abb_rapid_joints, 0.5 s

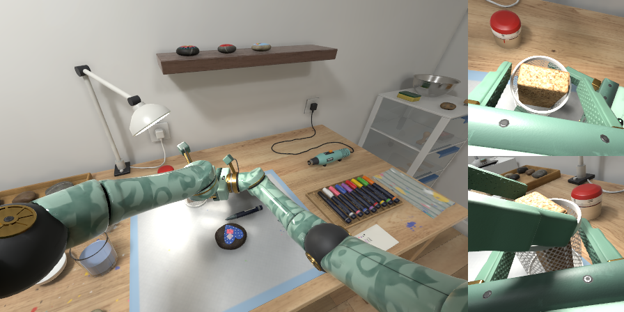R joints 55 11 -20 44 -95 66 -109, 707 -101 72, 47 86 -18, 88 -48 1, 77. L joints 99 -14 -116 52 -154 63 74, 701 -102 119, 80 -5 -59, -8 -100 -1, 84. Torso joints 245. Camera 188 -34 546, 76 -31 -57, -38 -93 0
T_ROB_R: MoveAbsJ [55.1,11.4,-19.6,43.6,-94.8,65.6,-108.6], vmax, fine, tool0;
T_ROB_R: g_MoveTo 77.5;
T_ROB_L: MoveAbsJ [98.6,-14.1,-116.3,51.8,-153.5,62.9,74.1], vmax, fine, tool0;
T_ROB_L: g_MoveTo 83.9;
Set_torso [245.2];

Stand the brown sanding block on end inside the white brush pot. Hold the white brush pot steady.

T_ROB_R: MoveAbsJ [54.0,12.7,-19.6,46.2,-94.9,65.8,-107.2], vmax, fine, tool0;
T_ROB_R: g_MoveTo 110.0;
T_ROB_L: MoveAbsJ [104.4,-11.0,-116.1,63.2,-154.2,69.1,76.2], vmax, fine, tool0;
